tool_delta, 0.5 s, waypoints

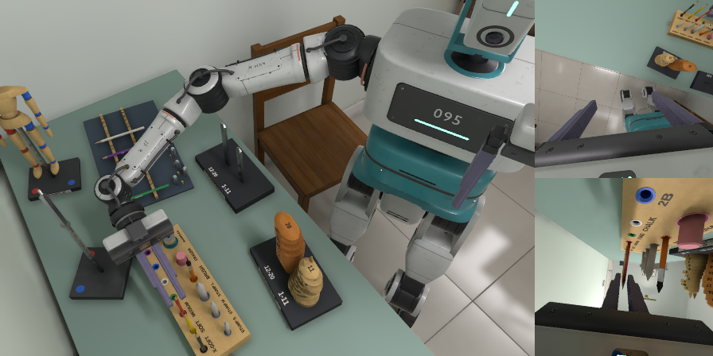R -179 757 285, 56 25 -79, 82 0 58, 16. L 330 466 283, 0 100 0, -86 0 51, 128. Base. Camera 884, 0 80 60, 100 0 0

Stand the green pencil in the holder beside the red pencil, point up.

R484511470496504495500 B500500500
